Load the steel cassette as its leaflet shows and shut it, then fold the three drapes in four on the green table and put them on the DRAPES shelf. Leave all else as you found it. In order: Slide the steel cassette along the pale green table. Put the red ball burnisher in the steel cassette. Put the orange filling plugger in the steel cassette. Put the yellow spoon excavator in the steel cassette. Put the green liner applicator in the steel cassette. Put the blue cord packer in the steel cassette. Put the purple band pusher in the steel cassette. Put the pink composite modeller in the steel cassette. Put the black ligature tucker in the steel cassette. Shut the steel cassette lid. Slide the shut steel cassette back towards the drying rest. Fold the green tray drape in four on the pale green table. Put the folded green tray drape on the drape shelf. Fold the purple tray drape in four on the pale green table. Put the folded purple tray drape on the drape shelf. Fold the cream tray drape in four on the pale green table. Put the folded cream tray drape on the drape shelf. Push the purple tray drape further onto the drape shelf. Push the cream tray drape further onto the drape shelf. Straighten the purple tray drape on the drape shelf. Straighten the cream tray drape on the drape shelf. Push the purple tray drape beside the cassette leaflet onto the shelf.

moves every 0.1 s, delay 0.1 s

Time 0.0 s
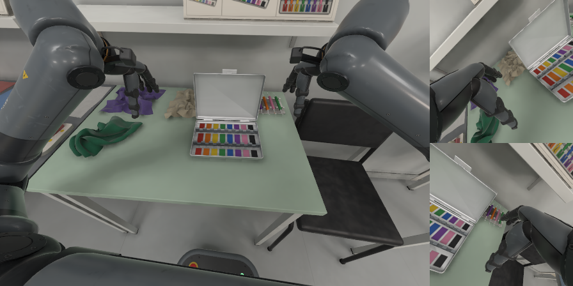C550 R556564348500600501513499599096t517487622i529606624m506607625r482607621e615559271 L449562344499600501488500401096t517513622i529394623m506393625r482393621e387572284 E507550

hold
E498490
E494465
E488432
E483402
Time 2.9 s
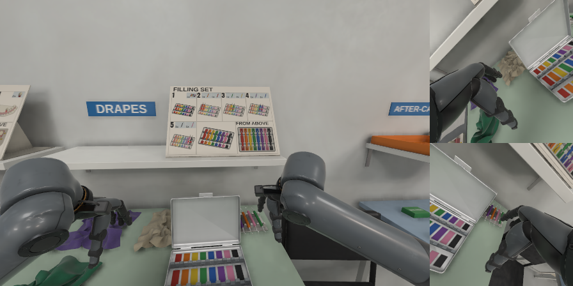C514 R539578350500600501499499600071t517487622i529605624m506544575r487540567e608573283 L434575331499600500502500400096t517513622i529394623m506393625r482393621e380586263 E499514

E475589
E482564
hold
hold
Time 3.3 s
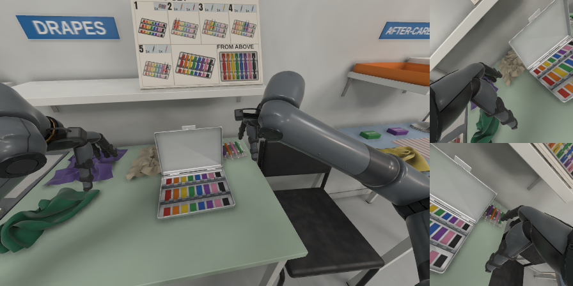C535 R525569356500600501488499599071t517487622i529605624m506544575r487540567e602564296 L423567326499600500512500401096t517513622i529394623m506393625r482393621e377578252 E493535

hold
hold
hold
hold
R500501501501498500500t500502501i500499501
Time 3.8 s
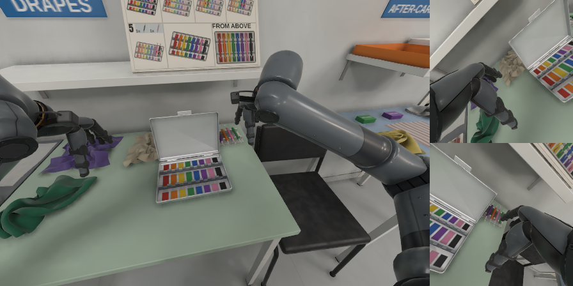C538 R523568357500600501487499599071t517487622i529605624m506544575r487540567e601563298 L422566325499600500514500401096t517513622i529394623m506393625r482393621e377577251 E492538

R501502502501496499500i500498501
R501503504502493498500t500502501
R501504505503491498500i500496501
R502506506503489498500t500503501
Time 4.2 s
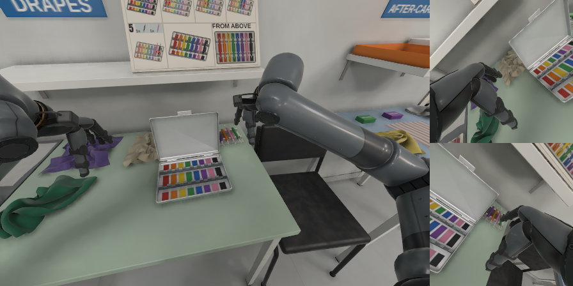C538 R524569358501600503479497598068t517489622i529603624m506544575r487540567e602563297 L422566325499600500514500401096t517513622i529394623m506393625r482393621e377577251 E492538

R502507507504487498500i500496501
R502507508504486497500i500499501
R502507508504486497500t500509502i499491502m500500498r500500499
R502507508504486497500t500501500i500499499m500501500r500500501
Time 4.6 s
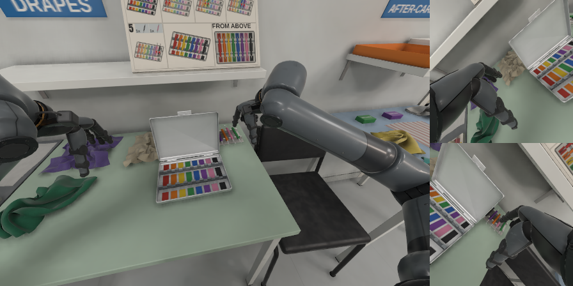C538 R525572361505599509460494591063t517492623i528600625m506544575r487540567e604565294 L422566325499600500514500401096t517513622i529394623m506393625r482393621e377577251 E492538

R503508508504486498500t500504500i500496499m500500501r500500501
R503507508505486498500t500502499i500500498m500500501
R503507508505486497500i500496498
R502507508504487497500t500504500i500500499r500500499
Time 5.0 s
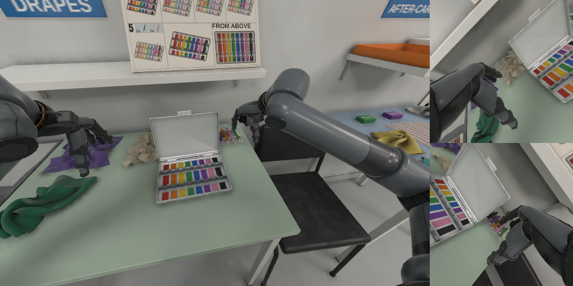C538 R526575365506598517441490580054t517498624i528592626m506544575r487540567e606566291 L422566325499600500514500401096t517513622i529394623m506393625r482393621e377577251 E492538

R502507508504487497500t500505500i500497500
R502507507504486497500t500505500i500496500
R503508507504486498500t500504500
R503507508504486498500t500504500i500497500
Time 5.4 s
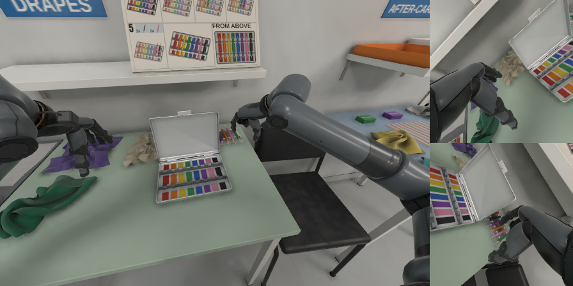C538 R527578369507597524425489565046t517503624i527588625m506544575r487540566e607567290 L422566325499600500514500401096t517513622i529394623m506393625r482393621e377577251 E492538

R503507508504486497500t500504500i500496500
R503507508504486497500t500504500i500496500
R502507508504486497500t500506500i500496500
R502507508504486497500t499508500i499496500
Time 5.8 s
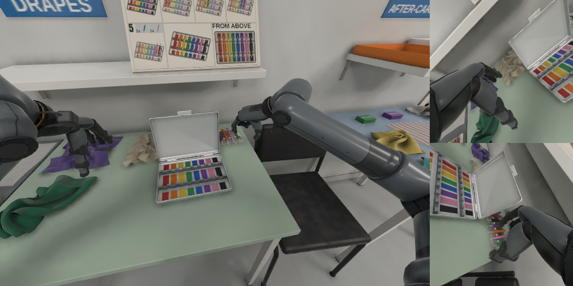C538 R528581373505595531413489547040t517507624i527584625m506544575r487540566e608568289 L422566325499600500514500401096t517513622i529394623m506393625r482393621e377577251 E492538

R503508508504486497500t499510500i499495500
R503507508504487498500
R503507508505487498500t500503500i499495500
R503507508505486497500i499495500
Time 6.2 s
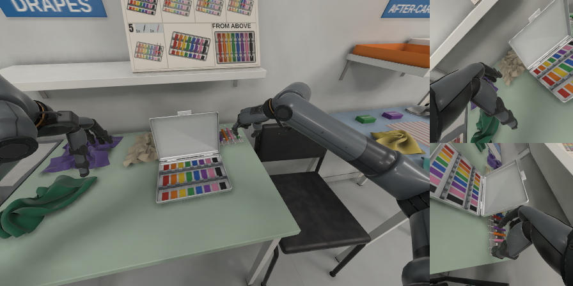C538 R529584377501592538404490527028t517517624i526579625m506544575r487540566e607569290 L422566325499600500514500401096t517513622i529394623m506393625r482393621e377577251 E492538

R503507508504486497500t500502500i499494500
R503507508504486497500t500503500i499494500
R503508508504486497500t500506500i499494500
R503507508504486497500i499494500
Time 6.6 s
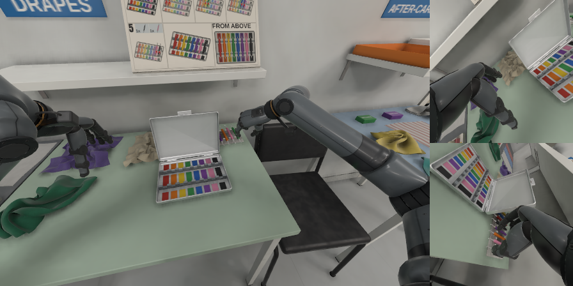C538 R530588380497590544400494505022t517519624i526572625m506544575r487540566e605571291 L422566325499600500514500401096t517513622i529394623m506393625r482393621e377576251 E492538

R503506508504487497500t500505500i499494500
R503506507503489497500t500505500
R502506506503490497500t500505500i500496500
R502504504503492498500t500505500
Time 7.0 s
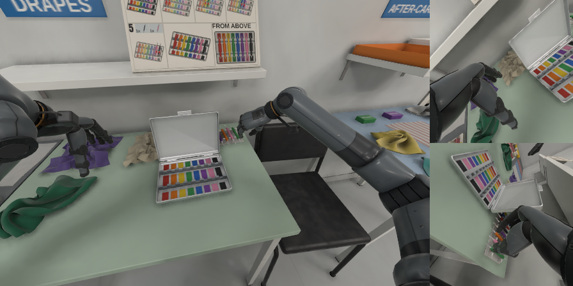C538 R531590384492588548401498486013t517525624i525565625m506544575r487540566e602572294 L422566325499600500514500401096t517513622i529394623m506393625r482393621e377577251 E492538

R501502503502495499500t500507498i499491497m500500499r500500499
Rt500502500i500500499m500499500r500500501
Rm500499500r500500501
Rm500500501r500500501
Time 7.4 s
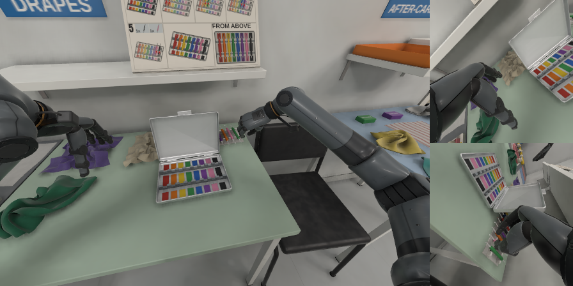C538 R531591385490586549402500480005t517530623i525560624m506543575r487540566e601572295 L422566325499600500514500401096t517513622i529394623m506393625r482393621e377577251 E492538

hold
Ri500500501 L501500500
L504502501e499496500
L509505503t500499500i500501500r500501500e497492499
L514508505500499500500e496486500
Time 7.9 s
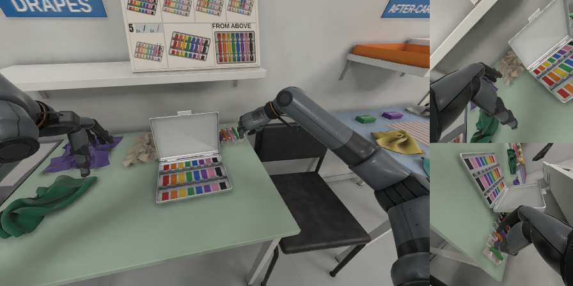C538 R531591385490586549402500480008t517529624i525563625m506544575r487540567e601572295 L422566325499600500514500401096t517513622i529394623m506393625r482393621e377576251 E492538

L519511507m500501500e496484502
L524515510500499500500e500489509
L528517511500498499500t500499501i500501501m500502500r500501500
L530518511t500500501i500500501
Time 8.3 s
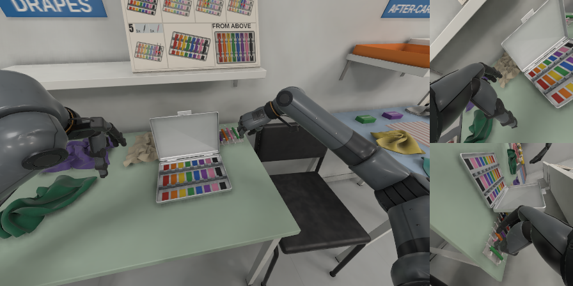C538 R531591385490586549402500480008t517529624i525563625m506544575r487540567e601572295 L430571329499600500515500401096t517512622i529395624m506394625r482394621e376570253 E492538

L531518512501499500500t500499501i500501501r500501500
L530518512501498500500
L530518511t500499500m500501500r500501500
L530518511500499499500
